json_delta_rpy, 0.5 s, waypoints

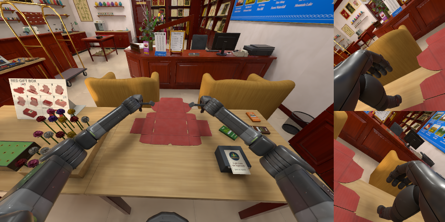R 702 -216 932, 40 -5 -91, 91 -11 41, 51, tips 15 14 124, 21 80 125, 4 80 125, -13 81 122, -28 83 109. L 708 201 930, 40 6 -92, -91 -11 -40, 52, tips 15 -13 125, 21 -80 126, 4 -81 125, -12 -81 122, -28 -83 110. Base. Head 2 38. Camera 99 2 1398, 77 2 -64, 3 -100 0

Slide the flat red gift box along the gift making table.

{"right": {"position": {"x": 56.2, "y": -10.0, "z": -56.7}, "rotation": {"roll": -0.1, "pitch": -3.2, "yaw": -2.7}, "thumb": {"thumb_x": 0.1, "thumb_y": -0.1, "thumb_z": 0.0}, "index": {"index_x": 0.0, "index_y": 0.1, "index_z": 0.0}, "ring": {"ring_x": 0.0, "ring_y": 0.1, "ring_z": 0.0}, "little": {"little_x": 0.0, "little_y": 0.1, "little_z": 0.0}}, "left": {"position": {"x": 58.7, "y": 5.6, "z": -57.2}, "rotation": {"roll": 0.1, "pitch": -3.4, "yaw": 2.7}, "grip": 0.55, "thumb": {"thumb_x": 0.1, "thumb_y": 0.2, "thumb_z": 0.0}, "index": {"index_x": 0.0, "index_y": -0.1, "index_z": 0.0}, "ring": {"ring_x": 0.0, "ring_y": -0.1, "ring_z": 0.0}, "little": {"little_x": 0.1, "little_y": -0.1, "little_z": 0.0}}, "base": {"forward": -0.1, "left": 0.3, "turn_left": 0.0}, "head": {"pan": 0.5, "tilt": 0.0}}
